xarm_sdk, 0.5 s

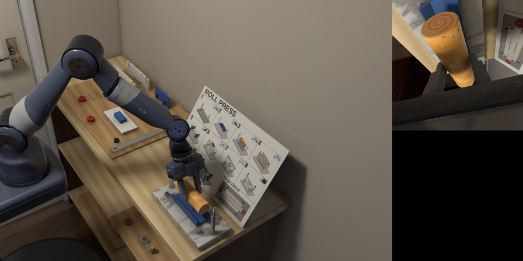R 436 -415 100, -2 -42 -91, 100 -5 0, 42. Base. Camera -165 -1126 1122, 50 59 -63, 78 -62 4
arm.set_servo_cartesian([435.9, -415.3, 100.0, 179.7, 24.7, 87.2])
arm.set_gripper_position(325)
base.move(0.0, 0.0, 0.0)

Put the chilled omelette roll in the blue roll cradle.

arm.set_servo_cartesian([436.4, -414.5, 87.6, 179.7, 24.7, 87.2])
arm.set_gripper_position(288)
